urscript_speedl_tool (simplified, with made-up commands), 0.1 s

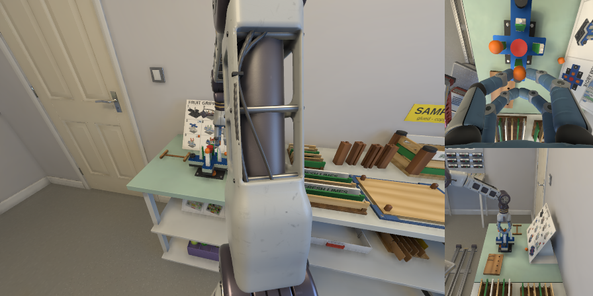R 0 337 612, 0 100 0, 13 0 99, 15, tips 18 -14 146, 18 17 146, -18 5 142, -18 -5 143. Base. Head -52 31. Camera 511, 0 51 86, 100 0 0

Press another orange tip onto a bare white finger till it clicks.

speedl(in_tool([0.003, -0.001, 0.010, 0.00, 0.00, 0.00]), a=5)
rq_move(254)
set_thumb([0.000, 0.000, 0.000])
set_index([0.000, 0.000, 0.000])
set_middle([0.000, 0.000, 0.000])
set_ring([0.000, 0.000, 0.000])
set_base([0.000, 0.000, 0.00])
set_head([0.00, 0.00])
